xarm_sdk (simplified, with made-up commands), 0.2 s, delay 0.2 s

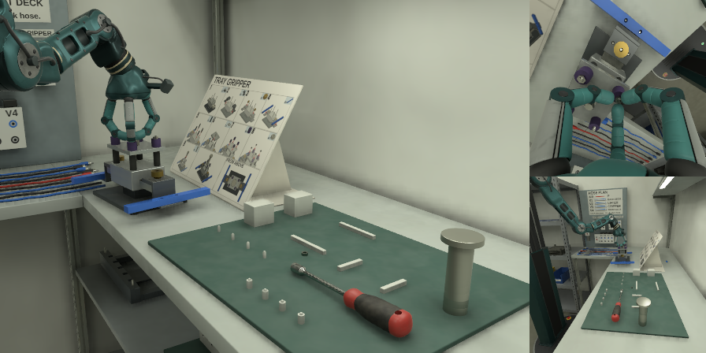R 464 327 148, 0 -1 -100, -98 -19 0, 13, tips 0 -15 136, 13 7 136, -12 7 136. Base. Camera 112 -756 361, 52 81 -26, 84 -54 0
arm.set_servo_cartesian([464.4, 327.2, 148.1, 180.0, -0.5, -79.0])
arm.set_gripper_position(73)
arm.move_thumb(0.0, -14.9, 136.0)
arm.move_index(12.8, 7.4, 136.2)
arm.move_middle(-12.5, 7.2, 136.2)
base.move(0.0, 0.0, 0.0)

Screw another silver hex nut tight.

arm.set_servo_cartesian([463.7, 327.0, 147.6, 179.9, -0.1, -61.6])
arm.set_gripper_position(72)
arm.move_thumb(0.0, -15.0, 136.0)
arm.move_index(12.6, 7.3, 136.2)
arm.move_middle(-12.0, 7.0, 136.1)
